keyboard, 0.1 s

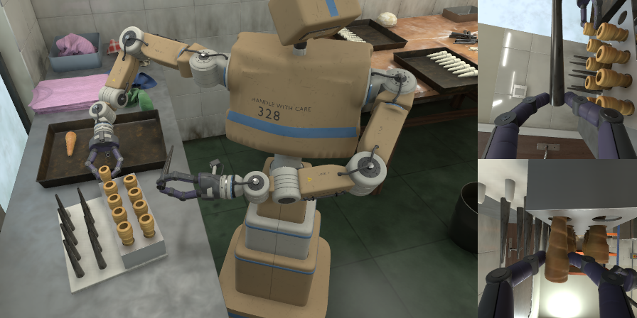R -405 737 827, 22 34 -91, 97 1 24, 24, tips 0 -21 145, 0 20 146. L -188 633 665, -99 6 9, 8 97 21, 16, tips 0 16 146, 0 -17 146. Base. Camera 863, 0 63 77, 100 0 0

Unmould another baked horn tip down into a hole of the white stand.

R> f4 x14 thumb 0 -3 1 index 0 4 2 L> d1 w3 i5 e1 x15
